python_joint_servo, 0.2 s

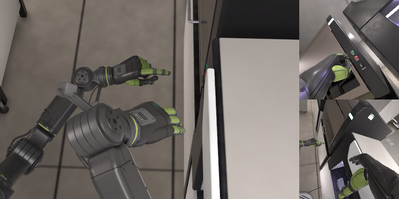R joints 154 12 -92 73 -65 102 -117, 360 -2 1463, 0 0 -100, 100 0 0, 96, tips 15 -12 123, 21 106 124, 4 106 125, -13 107 122, -28 104 102. L joints 32 27 1 73 108 -48 -74, 651 270 1065, 68 -54 -50, -38 31 -87, 0, tips 33 -78 95, 29 -110 121, 5 -40 64, -10 -37 59, -22 -37 55. Torso joints 476. Camera 114 -290 2241, 35 38 -86, 73 -68 -1
right.servo_j([2.696, 0.208, -1.601, 1.266, -1.139, 1.772, -2.046])
right.gripper.move(0.096)
right.move_thumb(0.015, -0.012, 0.123)
right.move_index(0.021, 0.106, 0.124)
right.move_middle(0.004, 0.106, 0.125)
right.move_ring(-0.013, 0.107, 0.122)
right.move_little(-0.028, 0.104, 0.102)
left.servo_j([0.556, 0.477, 0.017, 1.274, 1.879, -0.829, -1.294])
left.gripper.move(0.000)
left.move_thumb(0.033, -0.078, 0.095)
left.move_index(0.029, -0.110, 0.121)
left.move_middle(0.005, -0.040, 0.064)
left.move_ring(-0.010, -0.037, 0.059)
left.move_little(-0.022, -0.037, 0.055)
torso.move(0.476)

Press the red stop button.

right.servo_j([2.693, 0.212, -1.602, 1.270, -1.141, 1.770, -2.047])
left.servo_j([0.504, 0.516, 0.057, 1.313, 1.914, -0.859, -1.289])
left.move_thumb(0.033, -0.079, 0.095)
